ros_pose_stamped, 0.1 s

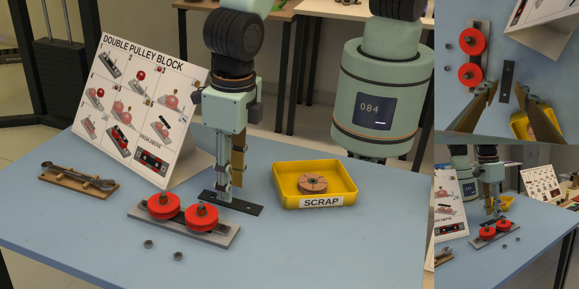R 792 -230 55, 0 0 -100, -100 2 0, 52. Camera 1529 75 635, -78 -36 -52, -42 91 0
pose: {position: {x: 0.7923, y: -0.2300, z: 0.0548}, orientation: {x: -0.701, y: 0.713, z: -0.001, w: 0.001}}
gripper: {position: 0.0518}

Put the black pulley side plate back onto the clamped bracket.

pose: {position: {x: 0.7928, y: -0.2309, z: 0.0468}, orientation: {x: -0.701, y: 0.713, z: -0.001, w: 0.001}}
